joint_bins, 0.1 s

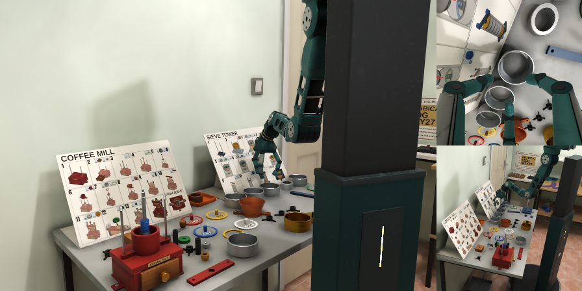R joints 9 16 82 20 -63 148, 532 -34 101, 0 0 -100, -94 -34 0, 67, tips 0 -41 153, 36 21 152, -36 21 153. Torso joints 795. Base. Camera -766 576 481, 94 -29 -18, -30 -95 -2

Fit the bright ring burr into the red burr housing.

136 135 113 126 137 131 116 128 128 128 128 128 128 128 128 128 128 128 128 128
